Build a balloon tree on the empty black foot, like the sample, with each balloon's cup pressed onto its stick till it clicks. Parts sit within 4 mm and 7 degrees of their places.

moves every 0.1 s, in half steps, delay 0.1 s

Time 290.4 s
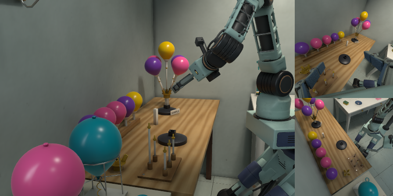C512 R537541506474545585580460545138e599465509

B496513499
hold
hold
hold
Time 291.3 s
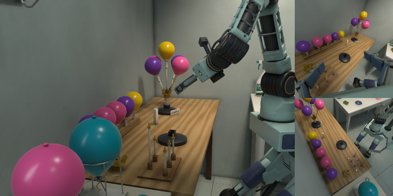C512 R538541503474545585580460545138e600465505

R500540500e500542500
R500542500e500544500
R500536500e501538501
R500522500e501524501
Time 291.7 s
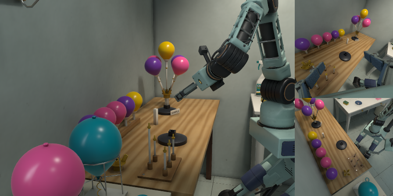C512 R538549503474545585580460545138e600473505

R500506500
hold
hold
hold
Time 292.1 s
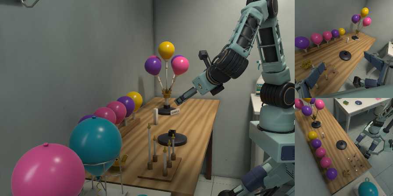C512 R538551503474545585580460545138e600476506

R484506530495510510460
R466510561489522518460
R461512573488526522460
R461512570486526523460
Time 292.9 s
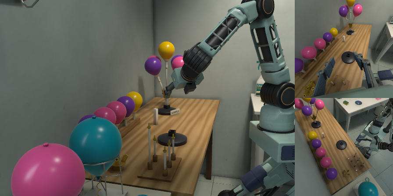C512 R525556528488553584598491520058e597476512

R467510562488524522500
R468510564488524522500
R470512562488524522500
R473512562487526525500
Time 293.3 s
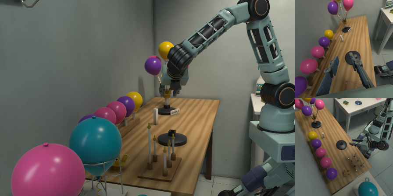C512 R518558542494559580600509501042e594477516

R478512563487526525500
R480512561488524522500
R483512561488524522500
R486514562486524523500
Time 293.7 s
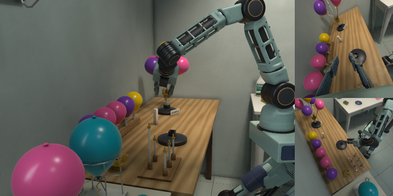C512 R514561554498565576596523482042e593477519

R488514562489524524500
R490514563489524524500
R491514559486524523500
R494512559486524523500
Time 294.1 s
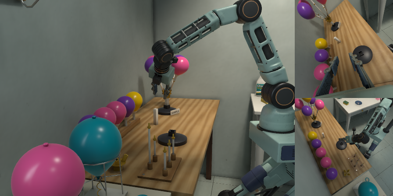C512 R512564567500572570585536462042e592477523

R496514558488524522500
R499516558488526522500
R501514558489526524500
R503514557489524524500
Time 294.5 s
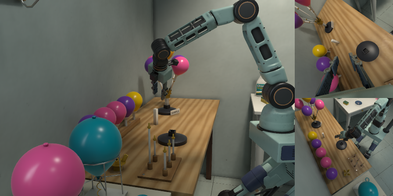C512 R511567580500578562569545443042e592477528

R504514555486524523500
R506514554486524523500
R507514556489526524500
R507514553488524522500
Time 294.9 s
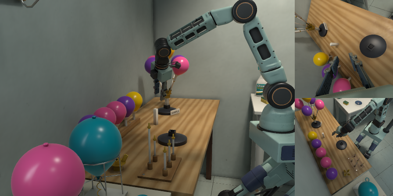C512 R513571592497584555548549428042e593477532

R507514553488524522500
R509514554489526524500
R509516551489526524500
R512516552486524523500
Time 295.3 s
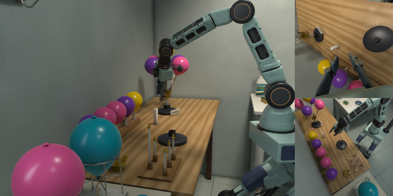C512 R515574604493587548524549416042e594477537

R510516550486524523500
R509516549488524522500
R506516548488524522500
R506518548488524522500
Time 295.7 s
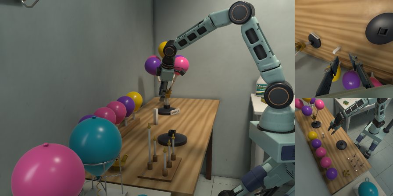C512 R517578615486590542500542409042e595478542

R506520548488526522500
R505518547488526522500
R503520545489524524500
R502522544489524524500
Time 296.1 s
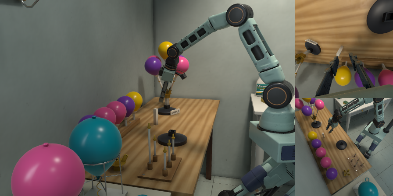C512 R518582626477590536473530408042e595480550

R501524543488524522500
R499524544488524522500
R498528542489526524500
R495530537489526524500
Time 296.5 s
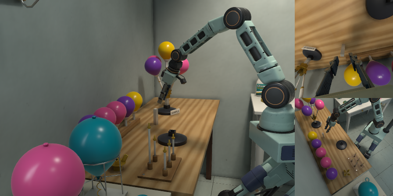C512 R518588636468589533452515414042e594483557

R490534531486524523500
R487534525488522522500
R492522515494516514500
R498506504
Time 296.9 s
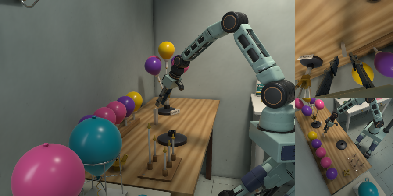C512 R516595641461586532437500422042e594487564

hold
hold
R490524504500498500500
R480548507
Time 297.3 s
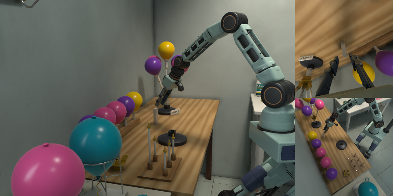C512 R516595641460586532437500422042e594487564

R475558514500498500500
R477552516
R481542515
R484534509
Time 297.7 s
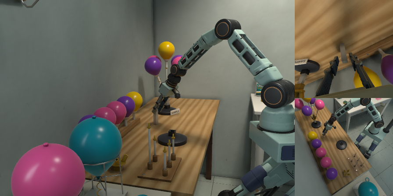C512 R510608644460586532438500422042e588495571

R490518507
hold
hold
hold
R500500500499500501460
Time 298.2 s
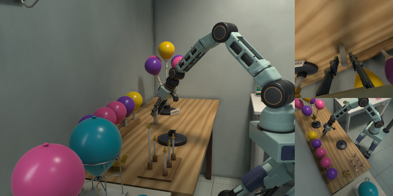C512 R509610645460586532438500422042e586497573

R500500500500500500460
R500500500500500500460
hold
hold
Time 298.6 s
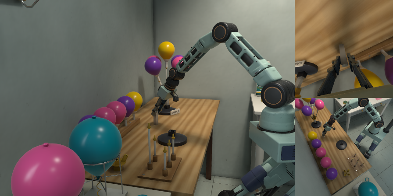C512 R509610645460586532438500422019e587497573

hold
hold
hold
R503478492500498500500
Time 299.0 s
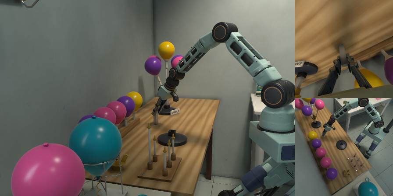C512 R509610645460586531438500422018e587497573

R505458479500496500500
R514454453499492499500
R518466427499490499500
R523472412500488500500
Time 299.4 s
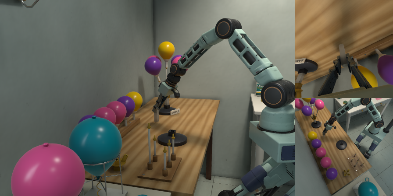C512 R511602638459586530441500419018e592489566

R524476408499488499500
R526478406499486499500
R525480405499486499500
R526478404499486499500
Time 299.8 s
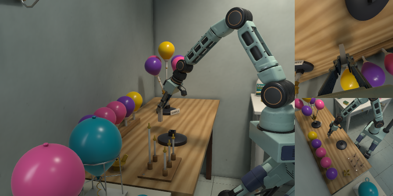C512 R515598620456586526448500415018e599482559

R527478405499486499500
R529478409499486499500
R527478408499486499500
R526480409499484499500
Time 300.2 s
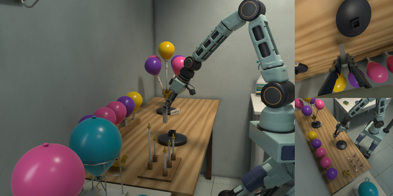C512 R522592597454586521459500409018e611473544

R524486416499486499500
R522500432499488499500
R515514451500490500500
R507514475499494501500
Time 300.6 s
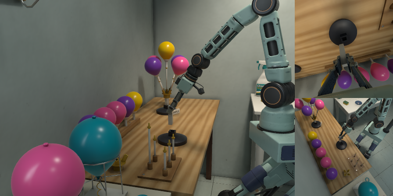C512 R527590580452586517468501405018e617471536

hold
hold
hold
R500502500
